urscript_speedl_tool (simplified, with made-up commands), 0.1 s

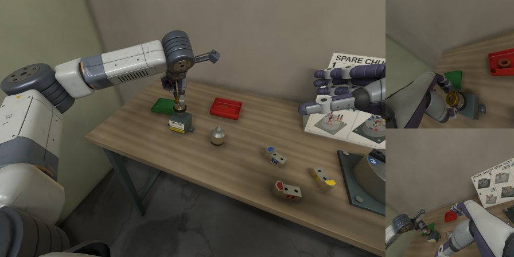R 193 137 236, -72 42 56, 61 -1 79, 96, tips 15 -12 123, 21 106 124, 4 106 125, -13 107 122, -28 104 102. L -48 335 530, 0 100 1, 27 1 -96, 41, tips 15 -19 124, 24 -75 125, 6 -75 125, -10 -40 66, -21 -39 59. Camera 1320, 0 68 74, 100 0 0

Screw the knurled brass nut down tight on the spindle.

right: speedl(in_tool([0.000, 0.000, 0.000, 0.00, 0.00, 0.00]), a=5)
right: rq_move(0)
right: set_thumb([0.000, 0.000, 0.000])
right: set_index([0.000, 0.000, 0.000])
right: set_middle([0.000, 0.000, 0.000])
right: set_ring([0.000, 0.000, 0.000])
right: set_little([0.000, 0.000, 0.000])
left: speedl(in_tool([0.000, 0.000, 0.000, 0.00, 0.00, 0.00]), a=5)
left: rq_move(145)
left: set_thumb([0.001, -0.009, -0.001])
left: set_index([0.000, 0.000, 0.000])
left: set_middle([0.000, 0.000, 0.000])
left: set_ring([0.000, 0.000, 0.000])
left: set_little([-0.003, 0.000, 0.012])
